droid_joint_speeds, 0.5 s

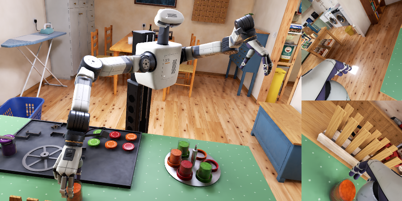R joints 13 96 -40 57 96 -36 24, 376 -848 73, 0 0 -100, 58 -81 0, 66, tips 15 6 125, 24 86 125, 6 87 126, -10 40 66, -22 39 59. L joints 110 6 -71 65 68 -98 54, 629 -19 415, 0 0 -100, -100 0 0, 96, tips 15 12 123, 21 -106 124, 4 -106 125, -13 -107 122, -28 -104 102. Torso joints 616. Base. Camera 920 -1146 684, -57 71 -42, 75 65 9

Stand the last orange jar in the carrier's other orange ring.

[-0.01, -0.07, 0.00, -0.04, -0.03, 0.03, 0.00, 0.63, 0.002, 0.026, -0.002, -0.002, -0.018, -0.002, 0.000, -0.018, -0.003, 0.000, 0.001, -0.004, 0.001, 0.000, -0.003, 0.00, -0.01, 0.00, -0.01, 0.00, 0.00, 0.00, 0.00, 0.000, 0.000, 0.000, 0.000, 0.000, 0.000, 0.000, 0.000, 0.000, 0.000, 0.000, 0.000, 0.000, 0.000, 0.000, 0.000, 0.000, 0.000, 0.000]
